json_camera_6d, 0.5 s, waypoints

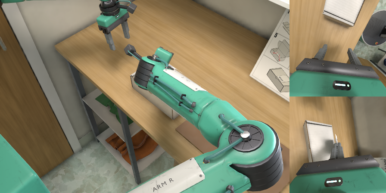R 60 -109 1049, 23 -23 95, 43 -85 -31, 0. L -92 -204 1185, 19 72 67, -62 61 -48, 70. Base. Camera 909, -9 -65 -76
{"right": {"position": [0.060, -0.109, 1.049], "rotation": [-0.874, -0.477, 0.096, 0.429, -0.849, -0.308], "gripper": 0.000}, "left": {"position": [-0.092, -0.204, 1.185], "rotation": [0.759, 0.331, -0.561, -0.624, 0.614, -0.482], "gripper": 0.070}, "base": [0.000, 0.000, 0.000]}

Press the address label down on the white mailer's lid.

{"right": {"position": [0.066, -0.095, 1.063], "rotation": [-0.874, -0.476, 0.097, 0.429, -0.849, -0.308], "gripper": 0.000}, "left": {"position": [-0.090, -0.204, 1.184], "rotation": [0.760, 0.332, -0.559, -0.623, 0.617, -0.480], "gripper": 0.070}, "base": [0.000, 0.000, 0.000]}
